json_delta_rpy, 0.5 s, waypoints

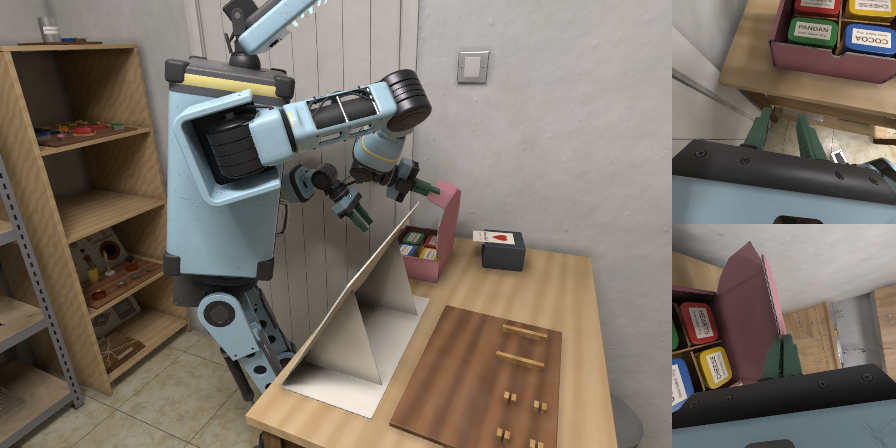R 504 3 1033, 90 -18 -39, 34 -25 91, 2. L 359 205 869, 61 -22 -76, -54 -82 -18, 36. Base. Camera 67 -1059 1418, 14 91 -39, 99 -16 -3

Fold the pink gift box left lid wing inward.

{"right": {"position": {"x": -3.7, "y": 1.6, "z": -21.9}, "rotation": {"roll": -11.5, "pitch": -15.7, "yaw": 1.1}, "grip": 0.00}, "left": {"position": {"x": 74.2, "y": -21.9, "z": 49.8}, "rotation": {"roll": 12.1, "pitch": 11.1, "yaw": -13.2}}, "base": {"forward": 0.1, "left": 0.0, "turn_left": 0.0}}
